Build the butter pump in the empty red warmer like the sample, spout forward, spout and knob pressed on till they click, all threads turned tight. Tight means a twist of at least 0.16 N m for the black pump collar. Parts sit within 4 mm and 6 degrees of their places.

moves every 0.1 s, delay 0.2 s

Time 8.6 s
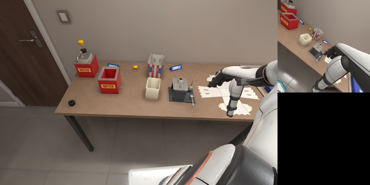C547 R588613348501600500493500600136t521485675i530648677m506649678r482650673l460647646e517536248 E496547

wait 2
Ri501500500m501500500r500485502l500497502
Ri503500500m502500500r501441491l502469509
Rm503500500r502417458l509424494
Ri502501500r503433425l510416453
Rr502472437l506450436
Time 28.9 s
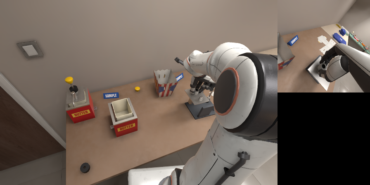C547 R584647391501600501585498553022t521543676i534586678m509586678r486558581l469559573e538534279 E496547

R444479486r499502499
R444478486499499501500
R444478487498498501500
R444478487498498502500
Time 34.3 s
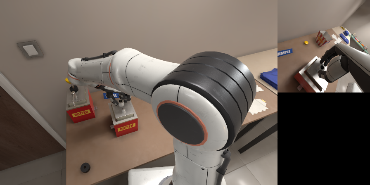C547 R476639367502600497582500558030t522539677i534590678m509589678r485561580l469560573e519536280 E496547

R547488512500496500500t501513498i499492499m500493498r500499506l501499505
R556493514500495500500t500502500i500498500m500498500r500500503l501500502
R559495516501495500500t500501501i500499501
R561497516501495500500t499500501r500500502
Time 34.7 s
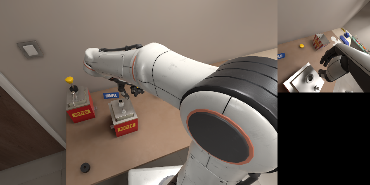C547 R492633372502600497579500562019t522546675i533586677m509586677r486557592l469556583e527534274 E496547

R561498516501495500500t500501500
R561500516502495499500t500507498i500496499m500496499r500500498l500500499
R561502516502495499500t500502500i501500500m500499500r499500500l500499500
R561503516501495499500t500504499i500498499m500499499r500500499l500500499
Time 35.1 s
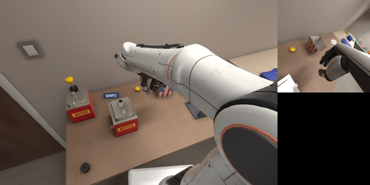C547 R518632379501600497573501568019t521546676i533586678m509586678r486557594l470556585e534533266 E496547

R560504516501496499500t500498501i500502500m500502501r500500501l500500501
R560505517502496499500
R559507517502497499500
R559509516502498499500
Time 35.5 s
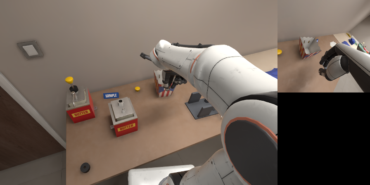C547 R544633387500600497568502573015t521548676i534585678m509585678r486557593l469555584e535533264 E496547

R560510516502499499500
R559511516502499499500
R559512516
R559512515
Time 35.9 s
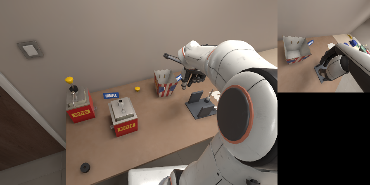C547 R570637394500600498565501576017t521547676i534586678m509585678r486557594l469555585e536533271 E496547

R561512515501501499500
R560513515501501500500
R557513513
R549511510502502499500
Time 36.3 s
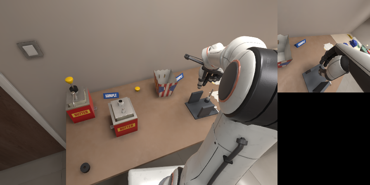C547 R596643401500600498565502576017t521547676i534586678m509586678r486557594l469555585e542535284 E496547

R540510508
R529510506
R518510504501501499500
R509509502
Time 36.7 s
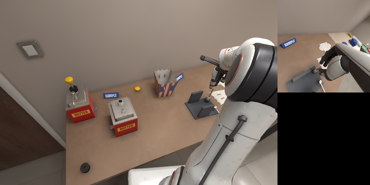C547 R616648405499600499566501575017t521547676i534586678m509586678r486557594l469555585e552540294 E496547

R502508500
R499505499
hold
hold
